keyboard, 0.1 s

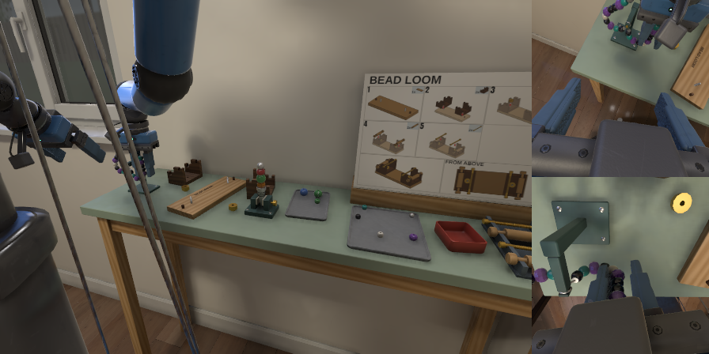R -371 292 792, 0 100 0, 99 0 -13, 26. L -446 189 637, 8 73 68, 99 0 -11, 94. Base. Camera 1197, -1 37 93, 100 2 0

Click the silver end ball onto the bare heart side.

R> a2 r10 s1
